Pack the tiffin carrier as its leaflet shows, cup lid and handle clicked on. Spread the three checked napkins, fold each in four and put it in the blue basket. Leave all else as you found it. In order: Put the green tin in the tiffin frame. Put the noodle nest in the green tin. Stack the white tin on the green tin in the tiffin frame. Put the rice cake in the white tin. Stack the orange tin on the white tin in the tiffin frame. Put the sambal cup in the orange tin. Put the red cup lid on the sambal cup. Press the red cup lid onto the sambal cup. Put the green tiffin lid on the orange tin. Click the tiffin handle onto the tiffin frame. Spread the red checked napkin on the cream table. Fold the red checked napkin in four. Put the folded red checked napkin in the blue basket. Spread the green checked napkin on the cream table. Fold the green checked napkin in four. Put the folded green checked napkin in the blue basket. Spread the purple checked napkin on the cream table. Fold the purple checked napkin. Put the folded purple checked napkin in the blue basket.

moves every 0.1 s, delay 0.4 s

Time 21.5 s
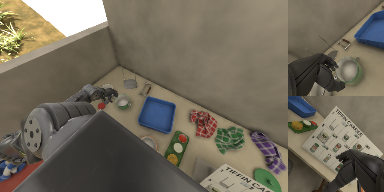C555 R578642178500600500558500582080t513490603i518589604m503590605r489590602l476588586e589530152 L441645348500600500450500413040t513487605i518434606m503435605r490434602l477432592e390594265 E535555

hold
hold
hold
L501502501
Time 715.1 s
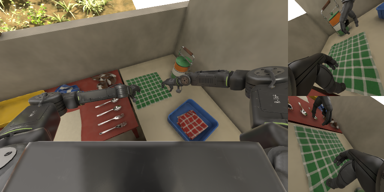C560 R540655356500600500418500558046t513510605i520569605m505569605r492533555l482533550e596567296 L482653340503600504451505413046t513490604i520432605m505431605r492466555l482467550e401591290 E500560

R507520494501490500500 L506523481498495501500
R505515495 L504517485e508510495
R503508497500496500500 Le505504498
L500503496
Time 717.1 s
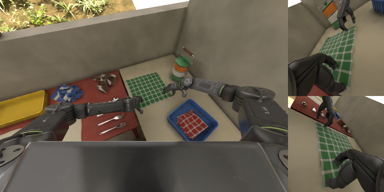C560 R544667353499600500408499539046t513510605i520569605m505569605r492533555l482533550e593581292 L486667329500600500461500408046t513490604i520432605m505431605r492466555l482467550e407600285 E500560

hold
R499500499500500500500
hold
L500500499
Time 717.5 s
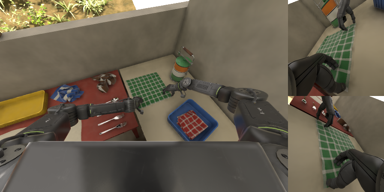C560 R544671354499600500408499539046t513510605i520569605m505569605r492533555l482533550e591584292 L486671330500600500462500408046t513490604i520432605m505431605r492466555l482467550e408602285 E500560

hold
R500500499 L500501499
R500502499 L499503499
R500504499 L499504499
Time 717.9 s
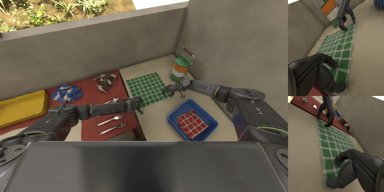C560 R544671354499600500408499538046t513510605i520569605m505569605r492533555l482533550e591584292 L486671330500600501462501408046t513490604i520432605m505431605r492466555l482467550e408602285 E500560

R499504499 L499505499
R500504499
hold
R500503499 L499504499t500500501
L499503499
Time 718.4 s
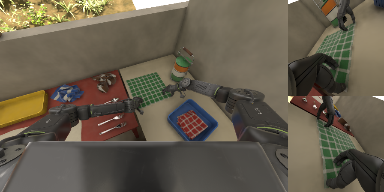C560 R544672354499600500408499538046t513510605i520569605m505568605r492533555l482533550e590585293 L486672330500600501462501408046t513490604i520432605m505431605r492466555l482467550e409602285 E500560

R500502499
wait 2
L499503499
Rm500501501
hold
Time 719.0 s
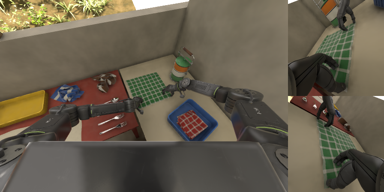C560 R544672355500600500408500538046t513510604i520569605m505568605r492533555l482533550e590585293 L486672330500600500462500408046t513490605i520431605m505431605r492466555l482467550e409602285 E500560

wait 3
R499502499t500503500i500499500m500499500 Lt500498500i500501500m500501500
Rt500510499i500495500m500495499r500501499l500500498 L500503500t500490499i500505500m500505499r500500499l500500499
R497502500t501517497i499492499m500492498r500500497 L500503501t501483497i500508499m500508498r500500498l500500498
Rt501520497i499491499m500491498 L501502503t501480496i499509499m500509498
R496502501t501516497i499490499m500491499r500500498l501500498 L501502503t502483497i499509499m500508499r500500498l501500498
Rt501510498i500491499m500493499r500500498 L501502502t501489498i499509499m500507499r500500498l501499498
R498502500t500507498i500491498m500493499r500500498l501500498 L501502501t500493499i499509499m500506500r500500498
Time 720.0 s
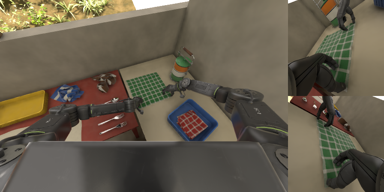C560 R544672355499600500408499538035t513517604i520565605m505564604r492534554l482533549e590585293 L486672331500600500462500408037t512485604i520435605m505436604r492466554l482467549e409602285 E500560

R498502500t500505499i500491499m500494499r500500498l500500498 L500502501t500494499i500509499m500506500r500500498l500500498
R498502500t500504499i499492499r500500498l500500498 L500502502i500508499m500505500r500500498l500500498
R498502500t500504499i499493499m500496500r500500498l500500498 L500503502t500496499i500508499m500505499r500500498
R498502500t500504500i499493499m499497500r500501498 L500503502t500495499i499508499m500505499r500500498l500499498
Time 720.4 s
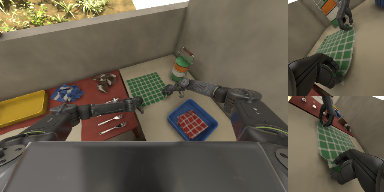C560 R542672355499600500408499538010t514533601i520558604m505554603r492534551l483533547e589585293 L487672332501600501461501408011t514467601i519443604m505445603r492466552l483467546e410602285 E500560

R498502500t500504500i499493499m499497500l500501498 L500503501i499507499r500500498
R499502500t500504499m500497499 L500503501t500496499i499507499m500503500r500499498
R499503500t500505498i499493498m500495499r499501499 L500503501t500496498i499507498m500504499l500499499
R499503500l500501499 Lt500495498
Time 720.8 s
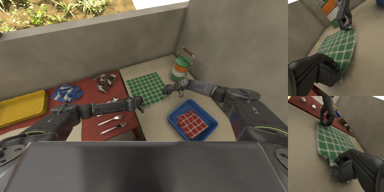C560 R541672355499600500408499538001t514538600i519553604m505549603r492534549l482533545e588586293 L487672333501600501462501408000t514462600i520449604m505451602r492466549l482467544e411602286 E500560

R499502500t501506498 L500502501i499506498m500505499r499499499
R499502500i499494499r500501499
R499502500i499494499m500496498 L500503501t500494498i499506499
R499502500t500508497i499494499m500495498 Lt500493498m499505498
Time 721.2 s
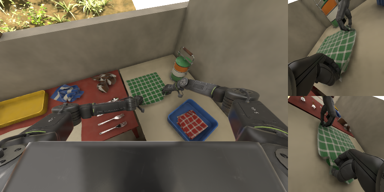C560 R540672356499600500408499538000t514537601i519550604m505548603r491535548l482534543e588586294 L487672334501600501462501408000t514462600i519452604m505452603r492465548l482465543e411602286 E500560

Ri499494498 Li500504499
Lt500492497i500504499
Rt501510496i500494498 Lm500506498
Li499505499
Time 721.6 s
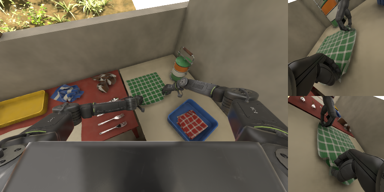C560 R540672356499600500408499538000t514536602i519548604m505547603r492536547l482535543e587586294 L488672334501600501462501408000t514462601i519455604m505453604r491464547l482465543e412602287 E500560

Lt501491496
Rm500495498 Li499505498
L499503499m500506497
R500502499 L499502499
R500498500 L499498500
R499493500 L499493501499500501500t500490496
R499488500500501500500 L498488502m499506497
R499484500i498493498m499495498 L498485502
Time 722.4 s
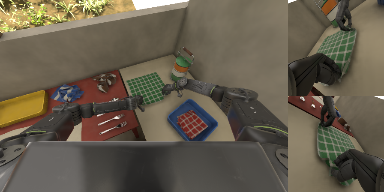C560 R540672356499600501408499538000t514536602i520548604m506546604r492536547l482535543e587586294 L488672334501600501462501408000t514462602i519456604m506454604r491464547l482465543e412602287 E500560

R499483500 L498484502
R498483502 L498484502
R498484503t501511496 L498484503
R498484503 L498485503
